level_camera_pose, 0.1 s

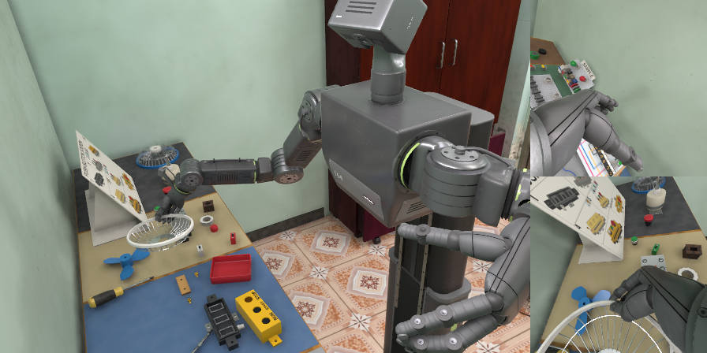R -415 748 1109, -60 61 -51, -21 50 84, 0, tips 12 34 103, 18 44 106, 2 41 104, -11 42 102, -24 39 92. L 103 276 282, -92 22 32, 23 -34 91, 81, tips 13 10 103, 18 -89 104, 3 -89 105, -11 -90 102, -24 -88 86. Base. Camera 891, -5 49 87, 100 9 0
R396687527440561449479550584000t500500500i500500500m500500500r500500500l500500500 L526569321408522532523466591081t500500500i500500500m500500500r500500500l500500500 B500500500

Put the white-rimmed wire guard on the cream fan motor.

R400683544438561451483550585000t507536475i497473484m502494497r502495498l501499500
